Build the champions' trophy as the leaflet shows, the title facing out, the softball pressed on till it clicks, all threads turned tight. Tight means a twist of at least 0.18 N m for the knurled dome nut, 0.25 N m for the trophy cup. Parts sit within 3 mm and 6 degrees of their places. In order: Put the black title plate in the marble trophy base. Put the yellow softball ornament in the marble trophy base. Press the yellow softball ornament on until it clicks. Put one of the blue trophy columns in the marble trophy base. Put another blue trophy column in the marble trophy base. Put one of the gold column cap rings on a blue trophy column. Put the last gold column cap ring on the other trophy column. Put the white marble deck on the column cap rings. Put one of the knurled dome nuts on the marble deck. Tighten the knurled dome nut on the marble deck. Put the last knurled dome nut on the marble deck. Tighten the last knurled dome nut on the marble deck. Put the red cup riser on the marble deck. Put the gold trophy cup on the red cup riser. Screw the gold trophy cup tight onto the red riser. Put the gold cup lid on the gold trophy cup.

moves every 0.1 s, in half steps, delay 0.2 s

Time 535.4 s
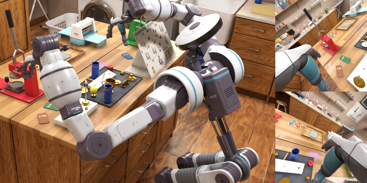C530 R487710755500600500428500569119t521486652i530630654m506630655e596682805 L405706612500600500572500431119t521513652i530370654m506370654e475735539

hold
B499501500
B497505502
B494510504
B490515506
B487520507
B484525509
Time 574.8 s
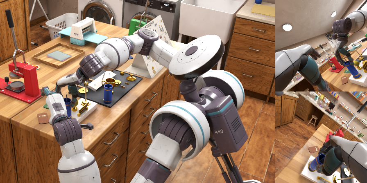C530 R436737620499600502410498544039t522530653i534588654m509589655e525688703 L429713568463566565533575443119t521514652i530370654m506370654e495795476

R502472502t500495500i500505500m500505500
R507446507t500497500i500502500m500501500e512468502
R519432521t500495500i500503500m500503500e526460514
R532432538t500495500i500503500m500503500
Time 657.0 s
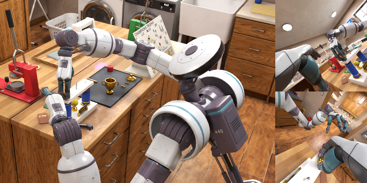C530 R435725621501600502474502403015t521541653i534576654m509576654e526702708 L429713568463566565533575443119t521514652i530370654m506370654e495796477

R502496498497586504500t504531488i497483494m499485493
R501496496497582504500e542430519
R500496498498582502500m500485493
R500496498500582502500t504530488i497485495m500486494e521414485
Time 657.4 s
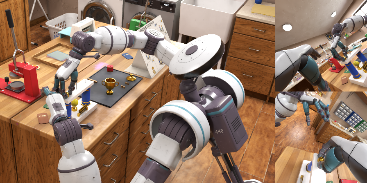C530 R436725621501600500422501437013t521542653i534575654m508575654e536689715 L429713568463566565533575443119t521514652i530370654m506370654e495796477

R500496498500582502500t504525491i497487496m500488495e504436476
R501496496502588502500t504527490i497486495m500487494e476488472
R498496498500594502500t503525490m500488494e454514460
R499496496500600502500t503524491i498486495
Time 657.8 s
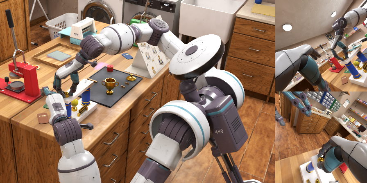C530 R436725620501600500400501494013t521542653i534575654m508575654e537678711 L429713567463566565533575443119t521514652i530370654m506370654e495795477

R499496496502608500500t503523492i498487496m500489495
R499496496504612499500e444446396
R498496498504614499500
R498496498504616499500e448458384
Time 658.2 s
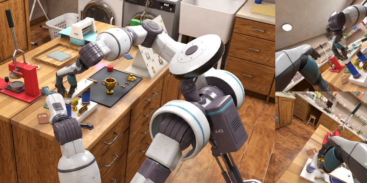C530 R436725620500600498424501565013t521541653i534575654m509575654e526673696 L429713568463566565533575443119t521514652i530370654m506370654e495795477

R498496498502616498500e454458381
R498496498504586499500t502522493i497489496m499490496
R500494498504540499500
Rt503521493
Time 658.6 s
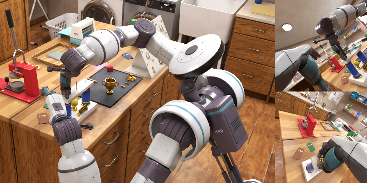C530 R435725620499600499490500599014t521541653i534575654m509576654e517667676 L429713567463566565533575443119t521514652i530370654m506370654e495795477

Rt503520493
R502496500t503518494i498490496m500491496
R502496500500502500500t501509497i499495498m500496498
Rt499500500i500499500m500501500
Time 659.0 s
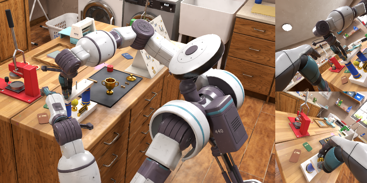C530 R435725620500600500494500600014t521541653i534575654m508575654e516667674 L429713568463566565533575443119t521514652i530370654m506370654e495795477

R500494500t500499500i500501500
R500490500m500501500
R502492500500472500500t500500499e515490521
R502496500500430500500t500499500i500501500m500501500e534488556
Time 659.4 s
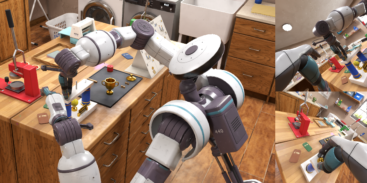C530 R435724620500600500495500600018t520539653i534577655m508578655e516667674 L429713568463566565533575443119t521514652i530370654m506370654e495795477

R502498500500402500500t500494500i500505500m500505499
R504498501500394500500t500493500i500507500m500508499e552504593
R502502500498394500500t501495500i500505500
R502502500498394500500m501502500e552542604
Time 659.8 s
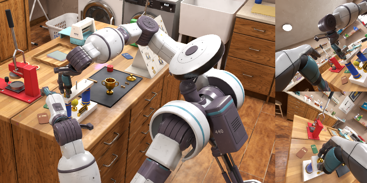C530 R435724620500600501438500579027t520534653i534582655m508582654e524666688 L429713568463566565533575443119t521514652i530370654m506370654e495796477

R502502502498396500500
R501502504498400502500e543562586
R501502504496404499500m500499500
R500500502496410499500
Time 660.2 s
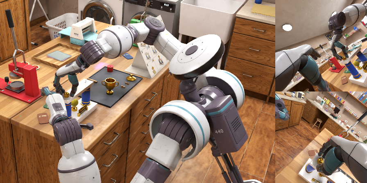C530 R436724620500600502401500515032t521532653i534584655m509585654e534675707 L429713568463566565533575443119t521514652i530370654m506370654e495796477

R498502502496414499500e512572540
R498504502496414499500
R500502502496414499500
R500502502498414498500
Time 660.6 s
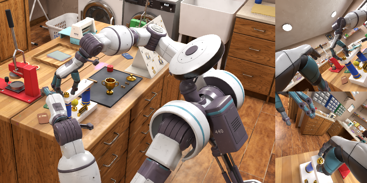C530 R436724620500600501412501452031t521532653i534584655m509584654e536690715 L429713568463566565533575443119t521514652i530370654m506370654e495796477

R498502502498414498500e461562476
R498504500498412498500
R498502500499406496500
R498504498501404496500t500501500i500499500e435530427
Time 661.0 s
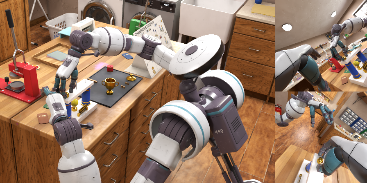C530 R436723621499600501457500410031t521532653i534584655m509584654e529703711 L429713568463566565533575443119t521514652i530370654m506370654e495795477

R496504497500434498500t500504500i500495500m500496500
R498506498500474498500t500507500i500492500m500493500
R502504500t500510500i500490500m500490500
R504502501500504498500t500509500i500495500m500494500
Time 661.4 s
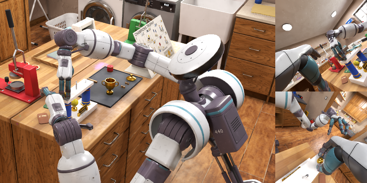C530 R435724621499600500502500400024t521536653i534579655m509580654e520708701 L428713567463566565533575443119t521514652i530370654m506370654e495795477

R500500498500538498500t500499500i500499500m500501500
R500500498500576498500t502510497i499495498m500495498e549480559
R502500500500592502500t504523492i498489496m499490495
R504500501499592504500t505534486i497483493m499485493e562452558
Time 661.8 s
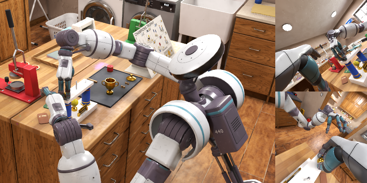C530 R435725621501600501476501403018t520538653i534575655m509577654e524706707 L429713568463566565533575443119t521514652i530370654m506370654e495796477

R502498498497588504500t505532487
R500498498498586502500t505532487i496483494m499485494e541434525
R500496498498584502500
R501496496500582502500e519422493
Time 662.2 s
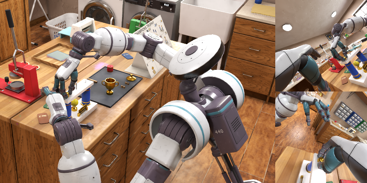C530 R436725621501600500422501437013t521541652i534574654m508575654e535694715 L429713568463566565533575443119t521514652i530370654m506370654e495795477

R500498498500584502500e505438483
R500496498502586502500
R499496496502590502500
R499496496502596500500
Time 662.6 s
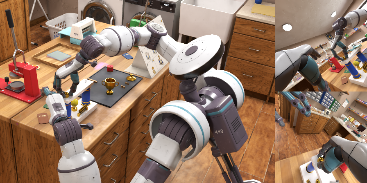C530 R436725620501600499400500494013t522541653i534575655m508575654e536681712 L429713568463566565533575443119t521514652i530370654m506370654e495795477

R499496496502602500500e457440416
R498496498502606500500e453442403
R498496498502606498500
R498496498502606498500e446472394
